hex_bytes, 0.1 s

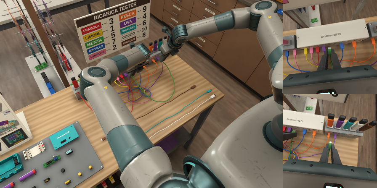R 137 777 847, -22 92 32, 82 0 57, 11. L -51 825 765, -23 92 32, 82 1 57, 15. Base. Camera 876, 1 80 60, 100 -1 0

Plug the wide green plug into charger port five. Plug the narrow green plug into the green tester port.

800800800800800800FF982C804815800800800FFF800800800
